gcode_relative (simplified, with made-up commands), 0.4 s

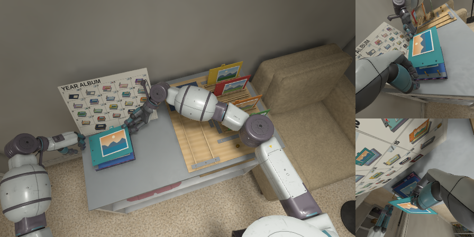R 789 396 133, -37 92 -11, -4 -13 -99, 0, tips 22 49 153, 30 66 155, 6 68 154. L 734 636 110, 0 -2 -100, -49 87 -2, 12, tips 22 -42 153, 30 -74 154, 6 -75 155. Base. Camera 320 239 1080, 43 -9 -90, -22 -98 0

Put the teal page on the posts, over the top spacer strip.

T1 G91 G1 X-0.2 Y13.4 Z-18.4 A-0.2 B0.3 C-0.3 S0.0
T2 G91 G1 X-4.0 Y25.7 Z4.6 A-0.1 B0.0 C14.2 S12.2
